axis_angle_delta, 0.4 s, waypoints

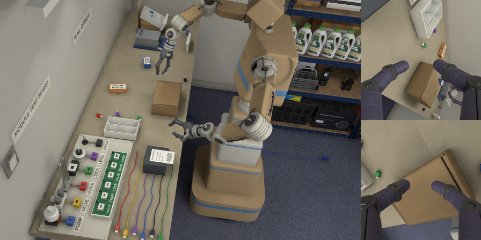R 537 -75 161, 21 31 -93, -56 -74 -37, 30, tips 0 -24 146, 0 23 147. L 406 360 152, 75 -42 -51, 46 -22 86, 34, tips 0 26 146, 0 -25 147. Base. Camera 330 1589 1428, 3 -71 -70, -99 -12 8

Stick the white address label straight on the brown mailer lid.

right position: 0.1 0.0 -0.1; rotation: -0.07 0.01 -1.00 0.1; gripper: 3.0; thumb: 0.0 0.1 0.0; index: 0.0 0.0 0.0
left position: -7.8 13.8 -1.5; rotation: -0.62 -0.55 0.55 15.5; gripper: 3.5; thumb: 0.0 0.0 0.0; index: 0.0 0.0 0.0
base: 0.0 0.0 0.0
